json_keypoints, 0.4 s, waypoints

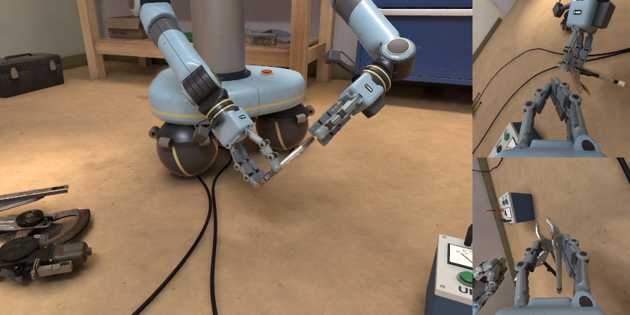R 506 -178 164, 70 25 -67, -60 -32 -74, 38. L 561 -101 249, -1 -85 -53, -77 35 -54, 0. Camera 1051 -584 502, -78 47 -41, 53 85 -2
{"right": {"points": [422.4, -208.8, 245.0, 523.3, -169.1, 185.8, 488.5, -187.7, 142.8]}, "left": {"points": [562.0, 1.3, 312.1, 553.3, -97.1, 243.3, 568.6, -104.0, 254.1]}}

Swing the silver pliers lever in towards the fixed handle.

{"right": {"points": [429.1, -201.6, 244.2, 519.1, -165.3, 172.9, 507.1, -172.1, 157.3]}, "left": {"points": [556.5, 3.2, 308.8, 548.1, -94.8, 239.3, 563.5, -101.9, 250.4]}}
